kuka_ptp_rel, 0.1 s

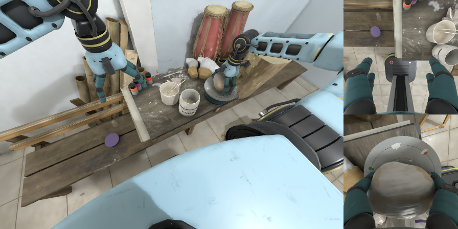R joints -1 100 -16 105 -83 71 26, 389 -470 91, 1 2 -100, -97 24 0, 106, tips 19 -57 132, 19 65 130, -19 62 131, -19 -66 130. L joints 105 18 -82 96 -75 100 -9, 404 1 280, 0 0 -100, 0 -100 0, 112, tips 19 66 131, 19 -66 131, -19 -66 131, -19 66 131. Torso joints 420. Camera 111 -30 561, 43 -21 -88, -44 -90 0

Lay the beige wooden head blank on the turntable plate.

R: GRIP(107.7)
R: SET_thumb({thumb_x 0.1, thumb_y -3.2, thumb_z -0.5})
R: SET_index({index_x 0.0, index_y 4.3, index_z -1.1})
R: SET_middle({middle_x 0.0, middle_y 4.9, middle_z -1.1})
R: SET_ring({ring_x 0.0, ring_y -4.8, ring_z -1.1})
